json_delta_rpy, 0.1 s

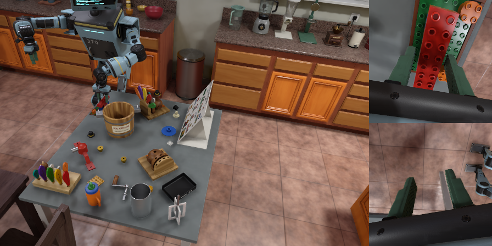R 541 -257 282, 0 -1 -100, -95 -31 0, 44. L 571 244 81, -1 -1 -100, 0 -100 1, 44. Base. Camera 1998 1104 1202, -76 -14 -63, -23 97 7

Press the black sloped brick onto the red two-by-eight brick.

{}
